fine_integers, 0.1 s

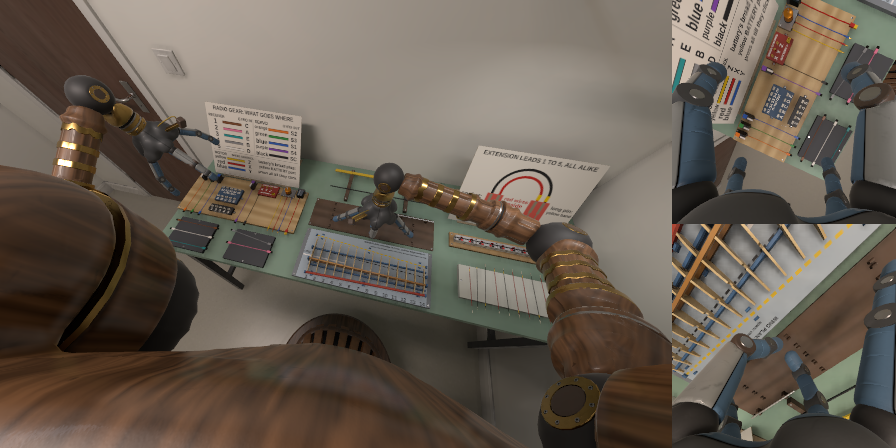R 534 -11 885, -1 1 -100, 100 3 -1, 11, tips 0 -15 179, 144 0 159, 0 15 179, -140 0 163. L 520 633 1063, 21 -27 -94, -37 -91 18, 195, tips 0 110 179, 110 0 179, 0 -110 179, -110 0 179. Base. Camera 100 20 1635, 48 13 -87, 25 -97 0
53404,-1137,88467,-21809,-22379,4,1114,0,-1544,17863,14419,2,15928,-13,1529,17898,-14035,3,16253,52000,63287,106253,28376,-5093,3743,19540,0,10977,17883,10973,2,17884,2,-10975,17883,-10979,5,17881,0,0,0

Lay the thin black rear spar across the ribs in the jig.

59492,-941,88488,-21892,-22465,-18,1123,0,-1538,17864,14635,2,15780,-14,1543,17898,-14510,3,15801,52002,63294,106258,28368,-5091,3747,19540,0,10977,17883,10973,2,17884,3,-10976,17883,-10979,5,17881,2,4,0
